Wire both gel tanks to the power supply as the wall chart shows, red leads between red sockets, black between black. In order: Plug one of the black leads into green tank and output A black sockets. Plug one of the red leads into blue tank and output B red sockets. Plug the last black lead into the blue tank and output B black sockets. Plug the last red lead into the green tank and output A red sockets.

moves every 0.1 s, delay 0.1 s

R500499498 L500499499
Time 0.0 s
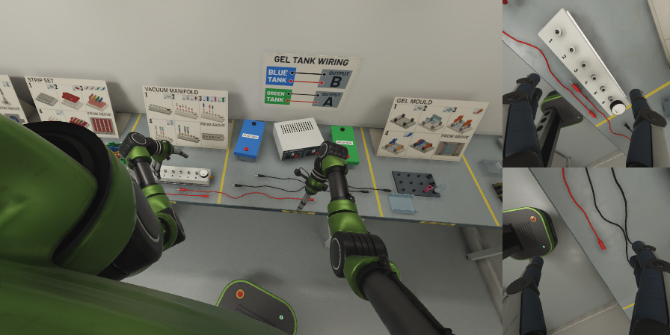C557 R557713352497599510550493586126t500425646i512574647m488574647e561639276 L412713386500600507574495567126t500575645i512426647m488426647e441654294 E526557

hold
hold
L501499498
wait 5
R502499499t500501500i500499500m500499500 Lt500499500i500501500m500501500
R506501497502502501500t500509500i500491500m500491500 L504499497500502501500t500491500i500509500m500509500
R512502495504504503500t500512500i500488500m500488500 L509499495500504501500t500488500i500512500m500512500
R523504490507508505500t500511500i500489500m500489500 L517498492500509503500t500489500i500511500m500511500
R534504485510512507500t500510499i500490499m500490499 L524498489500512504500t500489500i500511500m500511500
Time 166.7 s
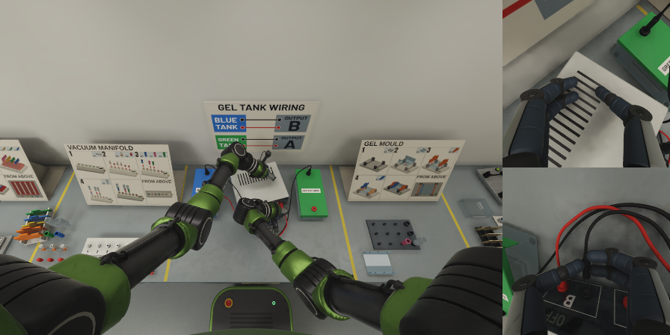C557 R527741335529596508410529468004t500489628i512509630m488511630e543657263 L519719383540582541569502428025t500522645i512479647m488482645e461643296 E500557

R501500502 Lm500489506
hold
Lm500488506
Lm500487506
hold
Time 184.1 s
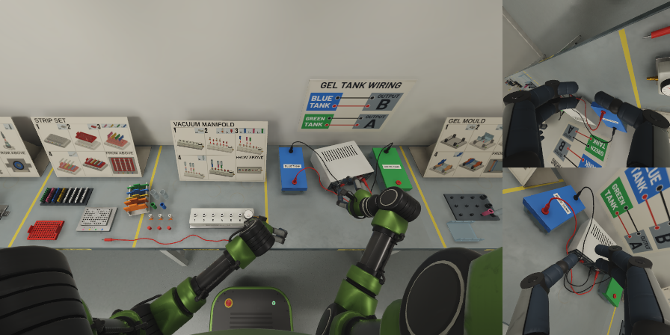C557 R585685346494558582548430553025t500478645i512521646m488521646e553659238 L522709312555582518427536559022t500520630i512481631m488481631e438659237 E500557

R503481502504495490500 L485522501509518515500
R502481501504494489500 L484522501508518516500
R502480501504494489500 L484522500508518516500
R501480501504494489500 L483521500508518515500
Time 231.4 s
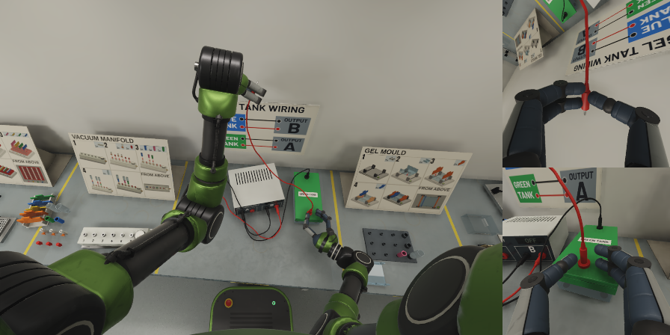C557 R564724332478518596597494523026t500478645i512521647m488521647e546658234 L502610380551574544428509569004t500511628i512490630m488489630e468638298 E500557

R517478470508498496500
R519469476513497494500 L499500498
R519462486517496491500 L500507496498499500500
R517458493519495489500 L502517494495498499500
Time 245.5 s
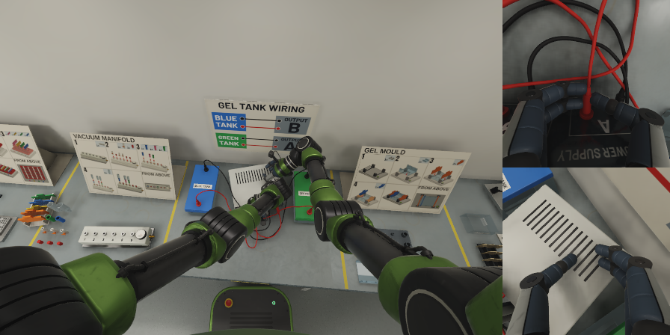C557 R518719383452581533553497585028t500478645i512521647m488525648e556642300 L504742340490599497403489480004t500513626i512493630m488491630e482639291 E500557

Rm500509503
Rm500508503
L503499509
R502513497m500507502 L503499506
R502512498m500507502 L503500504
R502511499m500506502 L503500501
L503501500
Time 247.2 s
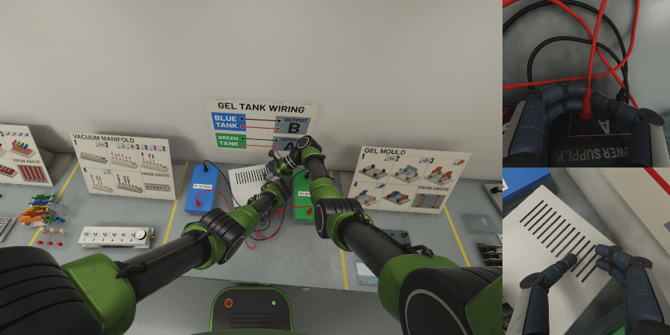C557 R518719384452582532553498585027t500478645i512521647m488522647e555641302 L503742340490599497403489480003t500513626i512493630m488491630e482639291 E500557

hold
hold
R501512497 L502500508
Rm500505503 L502500505
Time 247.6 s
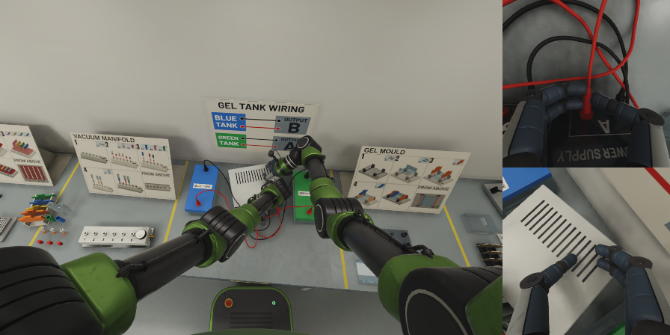C557 R518719384452582533553497585027t500478645i512521647m488523647e555641302 L503743340490599497403489480003t500513626i512493630m488491630e482639291 E500557

R501511497 L503501503
R501510496 L503501501
L503501500
hold
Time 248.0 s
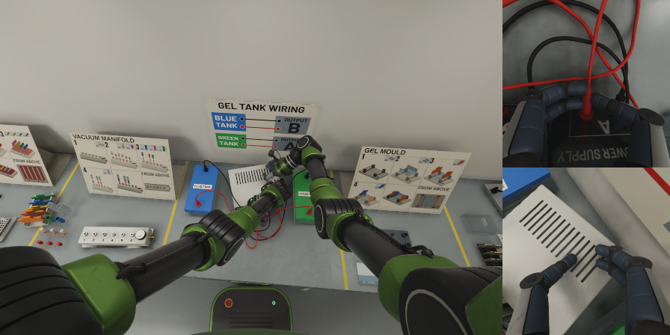C557 R518719383452582532553498585026t500478645i512521647m488521647e556642300 L504742338490599498403490480003t500513626i512493630m488492630e481641288 E500557

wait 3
Lt500483489i500514491m500515490
L503501502t500491496i500504496m500506495
Lt500502502i500493500m500495499
Lt500506503i500489501m500491500
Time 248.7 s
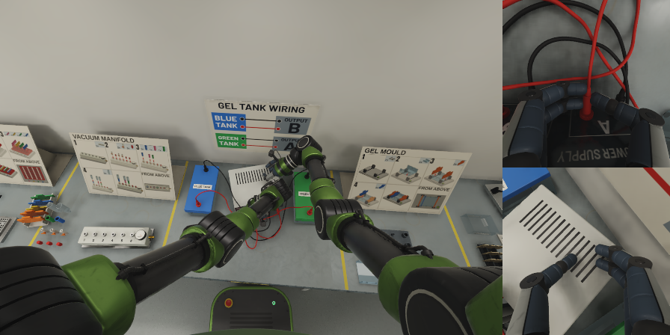C557 R518719383452582532553498585026t500478645i512521647m488521647e556642300 L504742338490599498403490480006t500514627i512492629m488490630e481641288 E500557

Lt500506503i500489501m500490500
Lt500505502i500493501m500493501
Lt500503501m500497500
hold
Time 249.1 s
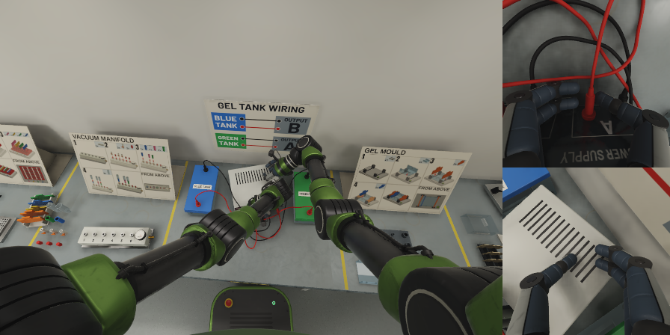C557 R518719383452582532553498585026t500478645i512521647m488520646e555642299 L504743338490599498403490480021t500520630i512482631m488482630e482640288 E500557

Rm500508503 Li500501500m500500501
Lt500500501
Rm500508503 Lt500499500
Lm500501500
Lt500498499
hold
Lt500498499
hold
Rm500508504
hold
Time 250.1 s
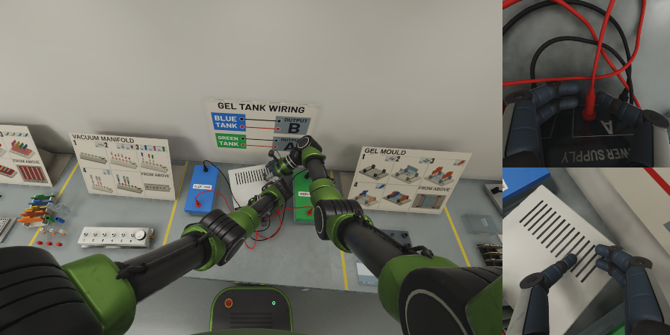C557 R518719383452582532553498585026t500478645i512521647m488521647e555642299 L504743338490599498402490480020t500519630i512483630m488482631e482640288 E500557

hold
hold
Lt500498500
Rm500509503 L500499499
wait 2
Lt500499499
hold
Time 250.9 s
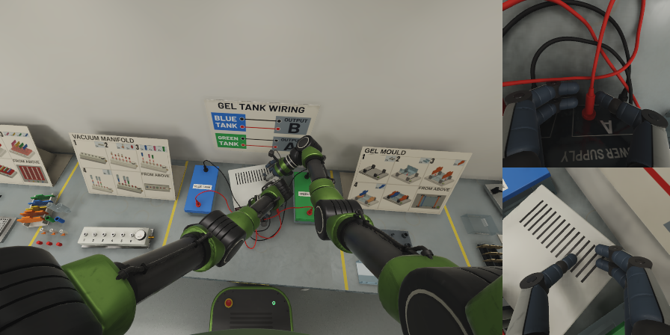C557 R518719383452582532553498585026t500478645i512521647m488521646e555642299 L504742338490600498402490480020t500519630i512483630m488482631e481641287 E500557

hold
L500498499
Rm500509504 L500497499
L500497499t500499499
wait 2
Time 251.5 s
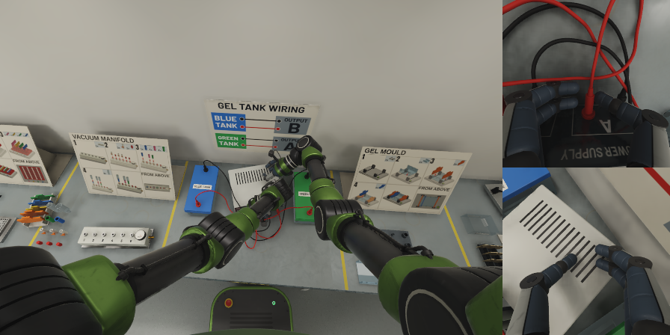C557 R518719383452582532553498585026t500478645i512521647m488521646e555642299 L504742338490599498402490480019t500519629i512483630m488482631e481642286 E500557

L500499500
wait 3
L499500500
L498500500
hold
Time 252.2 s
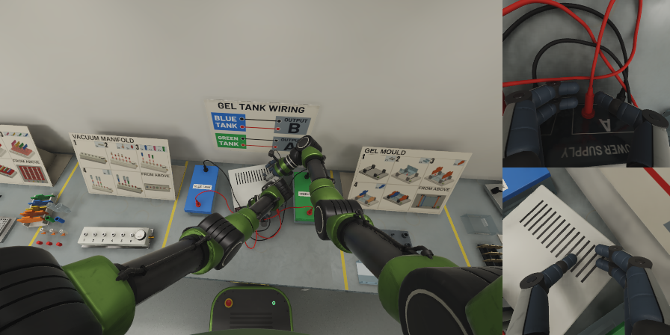C557 R518719383452582532553498585026t500478645i512521647m488521646e555642299 L504742338490600498402490480019t500518629i512483630m488482631e480642286 E500557

hold
Lt500501501
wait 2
Lt500495500i500505500m500505500
hold
Lt500495500i500505500m500505500
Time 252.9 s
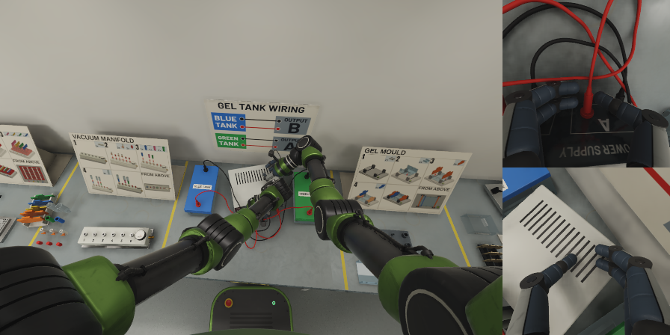C557 R518719383452582532553498585026t500478645i512521647m488521646e555642299 L504742338490599498402490480016t500517630i512485631m488484631e480642286 E500557

Lt500501500i500505500m500506500
Rm500509504 L500500500i500505500m500505499
Li500505500m500506499
Li500505500m500501500
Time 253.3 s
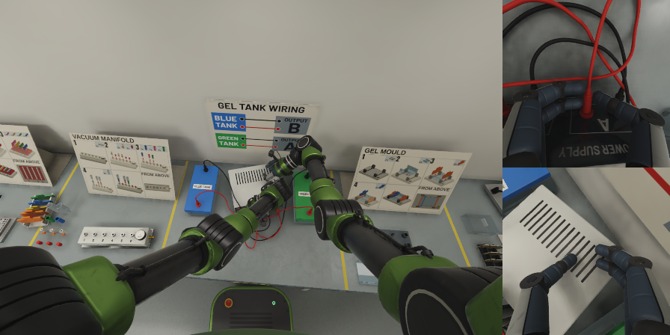C557 R518719383452582532553498585026t500478645i512521647m488521646e555642299 L504742338490600498402490480009t500517630i512491631m488490631e480642286 E500557

Li500505500
Li500505500
Lt500497498i500501499m500503499
Lt500492496i500504497m500506497
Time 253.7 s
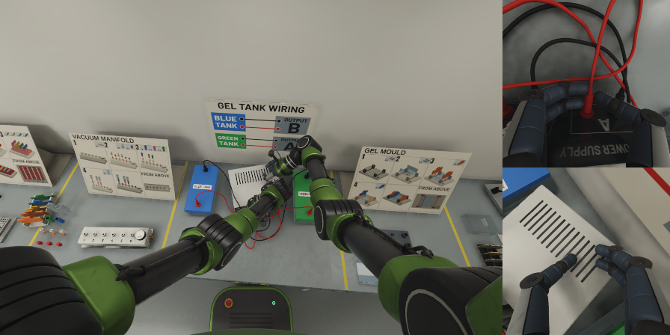C557 R518719383452582532553498585026t500478645i512521647m488521646e555642299 L504742338490599498402490480008t500518630i512495631m488490631e480642286 E500557

Lt500488493i500507495m500509495
Rm500510504 Lt500488493i500508495m500509495
hold
hold
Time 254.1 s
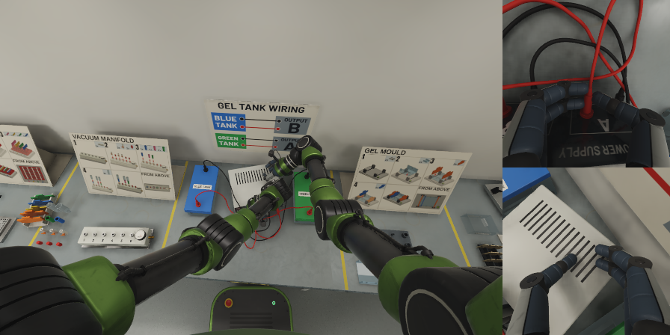C557 R518719383452582532553498585026t500478645i512521647m488521646e555642299 L504742338490599498402490480005t500515629i512494630m488492630e480642286 E500557

hold
R500511495 L499500502t500484489i500512492m500513492
R500513495 L499500505t500479484i500516489m500517489
L499500507
L500499509m500518488
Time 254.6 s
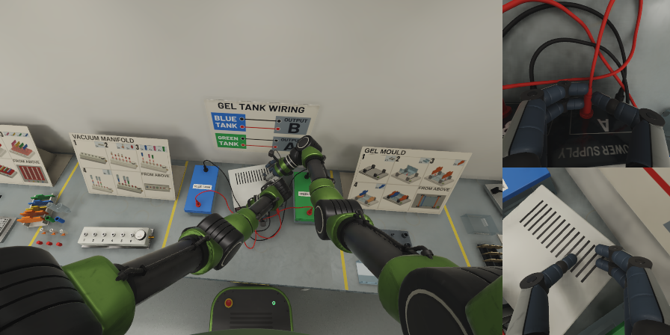C557 R518719383452582532553498585026t500478645i512521647m488521646e555642300 L503742338490599497402490480004t500514627i512494630m488492630e480642287 E500557

L500499509
L501499509
hold
hold
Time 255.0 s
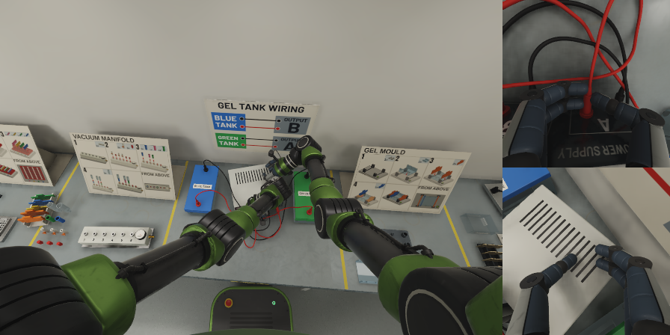C557 R518719384452582532553498585026t500478645i512521647m488522647e555641301 L503742339490599497403489480003t500513627i512494630m488492630e481640289 E500557

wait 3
R501512496 L502499506
L502499504
R501511496 L503500502
R500510495 L503500500
